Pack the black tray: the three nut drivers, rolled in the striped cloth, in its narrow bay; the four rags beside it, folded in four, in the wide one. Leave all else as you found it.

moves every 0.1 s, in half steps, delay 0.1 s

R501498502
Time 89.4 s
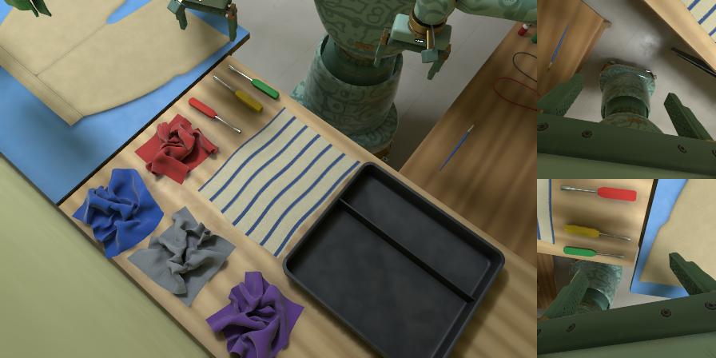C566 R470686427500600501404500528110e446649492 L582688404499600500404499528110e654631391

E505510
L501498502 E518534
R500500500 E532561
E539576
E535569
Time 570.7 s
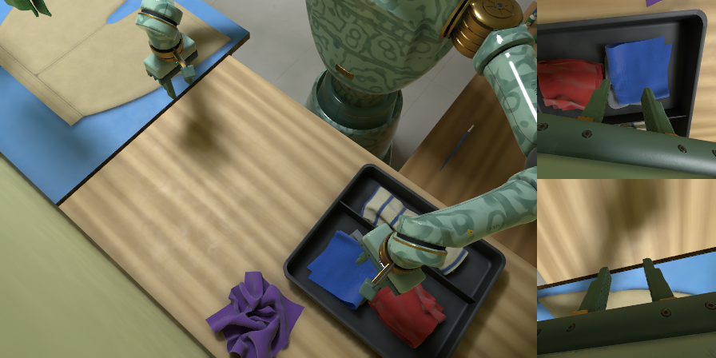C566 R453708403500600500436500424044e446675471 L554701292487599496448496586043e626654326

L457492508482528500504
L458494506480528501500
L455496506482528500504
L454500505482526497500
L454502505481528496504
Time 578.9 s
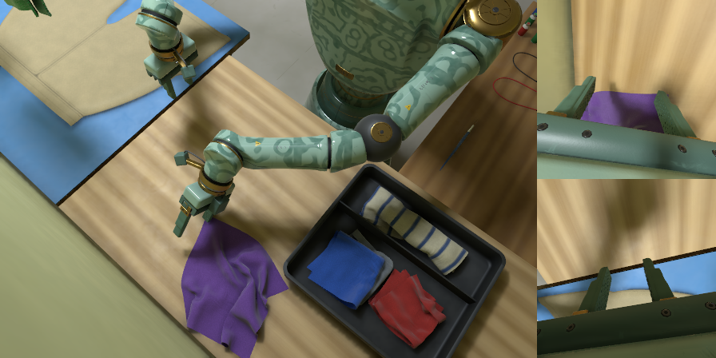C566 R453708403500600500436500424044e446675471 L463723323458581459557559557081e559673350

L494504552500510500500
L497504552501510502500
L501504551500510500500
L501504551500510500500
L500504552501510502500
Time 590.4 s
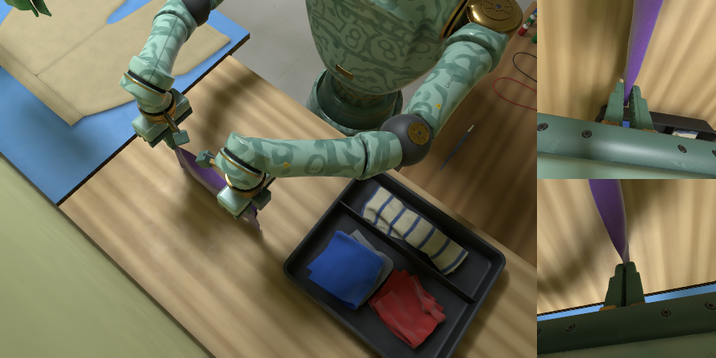C566 R454701362500600500436500424002e463668430 L497700325501600501564499577009e566658341

hold
hold
hold
hold
hold
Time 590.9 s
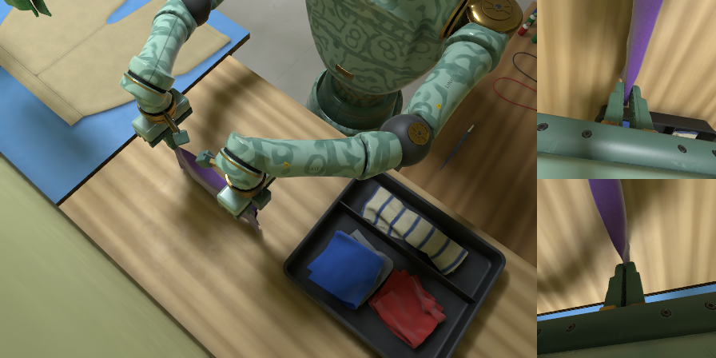C566 R454701362500600500436500424002e463668430 L497700325501600501564499577009e566658341

R506500508497500503500 L506502508497500503500
R514502517495500504500 L514504517494502505500
R521504524492500506500 L521508524491502508500
R522508529491500508500 L525510529489500509500
R524512532488500508500 L526514531489500509500
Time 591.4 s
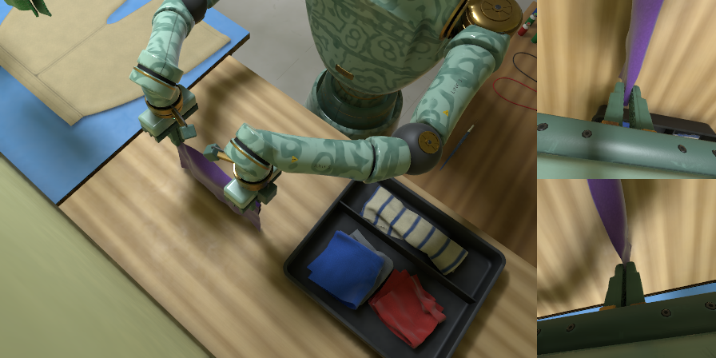C566 R457702365496600495436494424002e459672437 L500701329496600495564507576009e575661336

R526514531488500508500e485538541 L526516531489500509500
R525518529488502510500 L525520529489500509500
R523520528488502510500 L523522528488500510500
R520522527488500510500 L523522528488500510500
R520524527488500510500 L523522528488500510500
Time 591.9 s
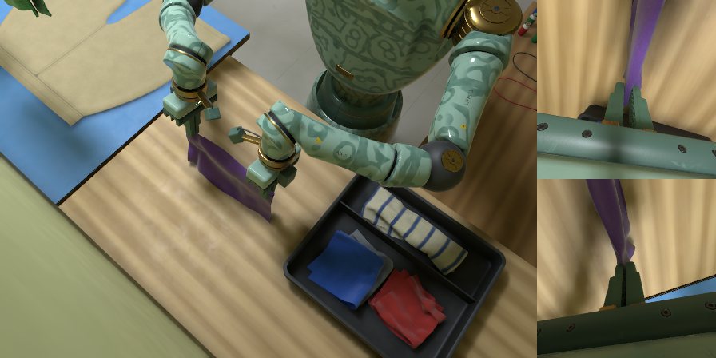C566 R463707373488598484436480425002e456680446 L506706336487598484563520575009e583666332

R522524526489500509500 L522524526489502509500
R521526524489500509500 L522526526491502508500
R519528526489500509500 L521528524491500508500
R519528526491500508500 L521528524489500509500
R519528523491502508500 L521528524489500509500
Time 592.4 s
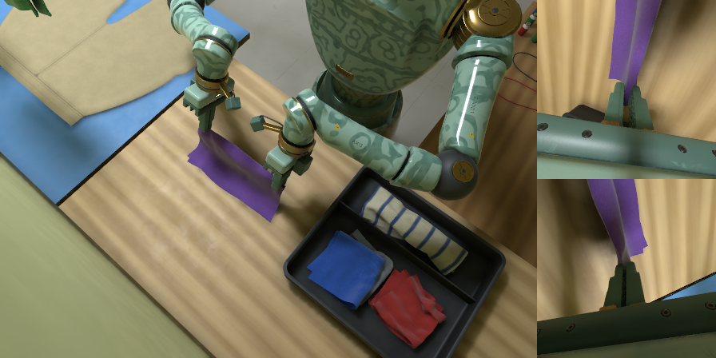C566 R469715380478594473440465428002e456691458 L513714344477594473561535571009e592674331

R519528523489502509500e513536528 L521528524491500508500
R521528524492500509500e515536530 L521528524492500506500
R522526526495500507500 L522528526494500505500
R522526526494500505500 L522528526494500505500
R522526526494500505500 L522528526495500504500
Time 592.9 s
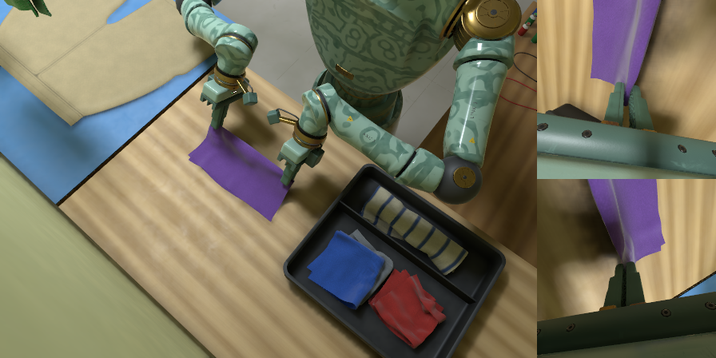C566 R475723387471590466442455432002e459700466 L519722350471589466558545568009e596680332

R522526526 L522524526497500503500
R521524524 L521522524
R515516518 L515516518
R510510512 L510510512
L507504505
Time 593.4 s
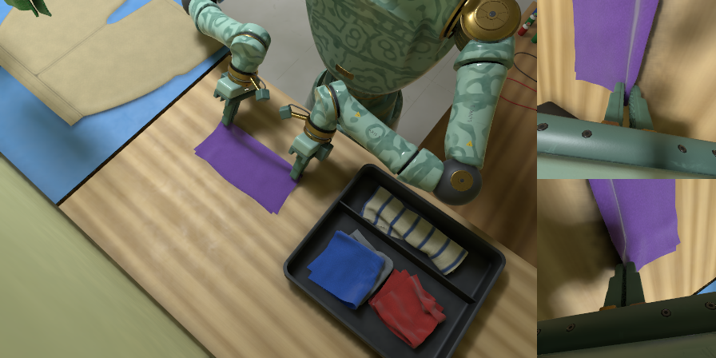C566 R480729393470588464443453433002e461703471 L523728356469588464557547567009e598683333

hold
hold
hold
R498498501500500500510 L498498501500500500508
R498498501500500500514 L498496501500500500511
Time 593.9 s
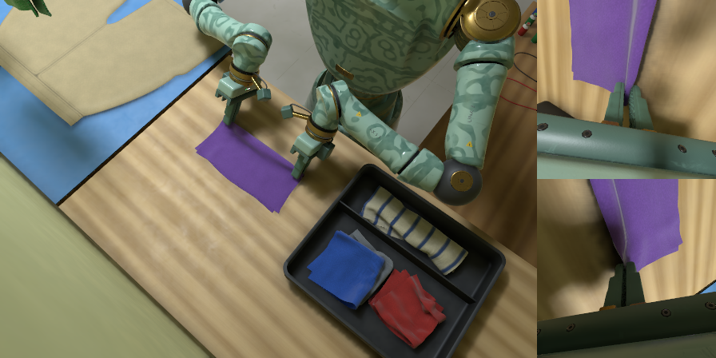C566 R480730393470588464443453432012e461703471 L524729357470588464557547567011e598684333

L500494500
R501496502500500500504 L500494500500500500504
L498496501
hold
L501498502
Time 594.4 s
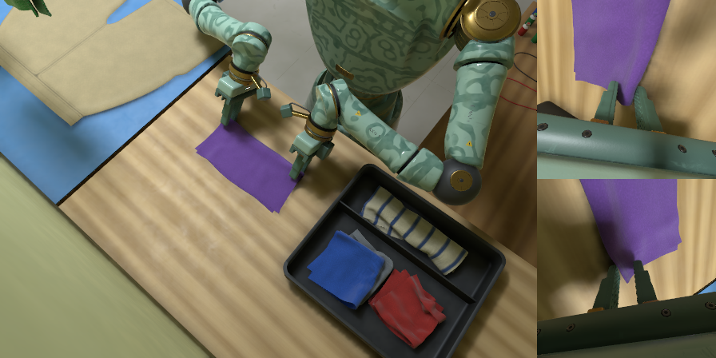C566 R480729393470588464443453432020e460703471 L524728357470588464557547567024e598683333

hold
R500498500
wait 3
R506484508502500499500 L505484506502498499500
R509468514505500496506 L510468512506494498503
R509458516508500494500 L510462515512488495500
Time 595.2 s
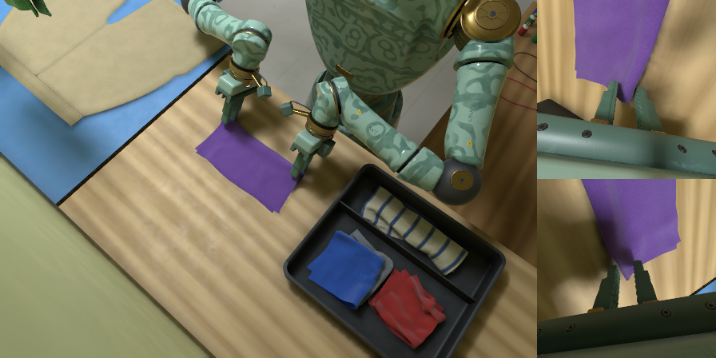C566 R481726395471589466442455432027e459701470 L525724358471589465556545569027e597681332

R507456515511500491504 L506462513515482496500
R500460513512500490500 L498470510516474497500
R492468512511500491505 L491480505516468500504
R486474512511500491500 L486484502514468501500
R483478511511500491505e485476504 L481486503514468501503
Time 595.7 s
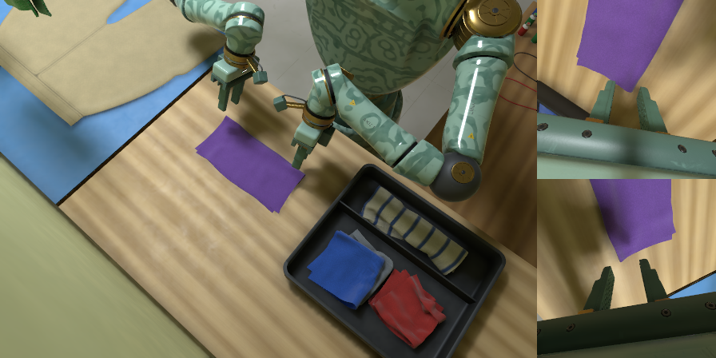C566 R481716398478594474439466428036e453691467 L524718360479594472539534585031e592673330

R482480513509500492500 L479488502514468501500
R479482515509500492504 L476490502514468501500
R478482514511498491500 L477492504514468501500
R478484514511498491505 L475494505514468501504
R479484515509500492500 L474496504514468501500e478498508
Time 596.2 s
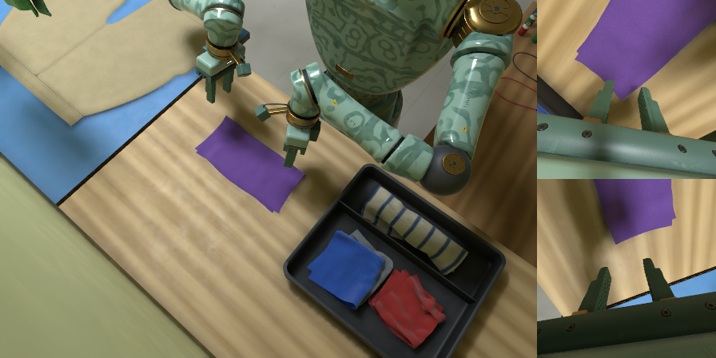C566 R474711402487598484437480425050e449683470 L517715361487597481507520598038e585668332

R482484515509500492505 L475496505514466501500e481500508
R483482511508500494500 L477498504511466501500
R485482510506500495505 L477500504507466499503
R485484513506500498500 L478500505507466499500
R485484513506500498505 L478500505507466499500
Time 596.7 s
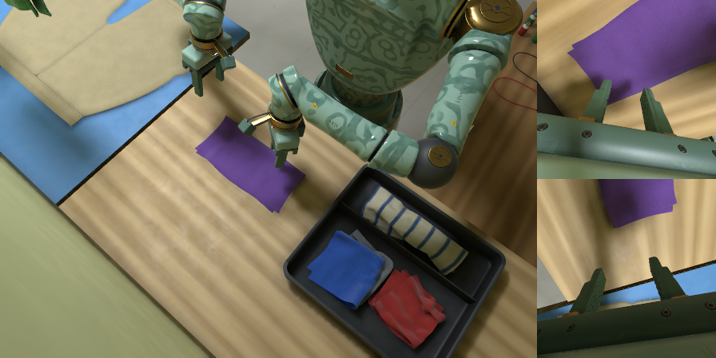C566 R470707405493599491436488424060e447678472 L511715362492599488478510597041e579666334

R485482510505500496500 L478502505507466499500
R485484510505500496504 L477502507507466499504
R486486512503500497500 L474502506507466499500
R486486512503500497505 L475504508506466498500
R485484510505500496500 L475504508506464498500
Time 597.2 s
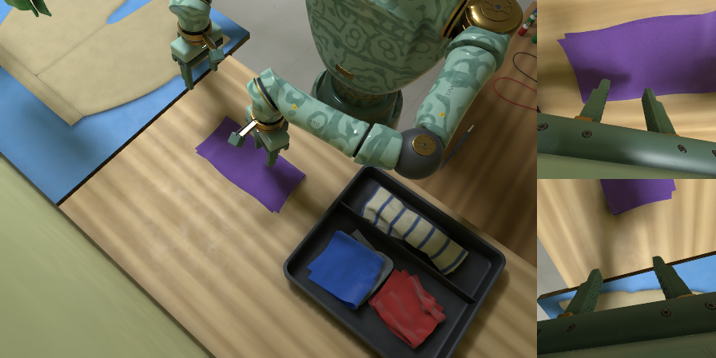C566 R465702408496600495435494424074e445672475 L503716364498600493444504583045e571663338

R486486512505500496504e494476508 L472506508507466499500
R488488510505500496500 L474508509507468499500
R489488509503500497500 L478506508506470500503
R494490508503498497500 L484504506503478500500
R497494505 L490504503503486500500
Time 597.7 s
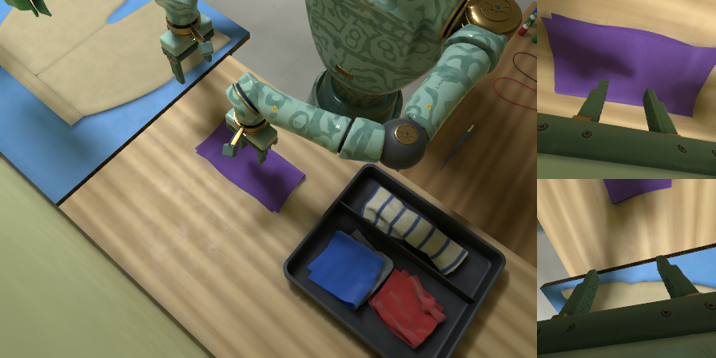C566 R462699411500600498435499424078e444668477 L497718365500600499424501565048e566662342

Re500492500
R500498500501500502503
hold
hold
hold
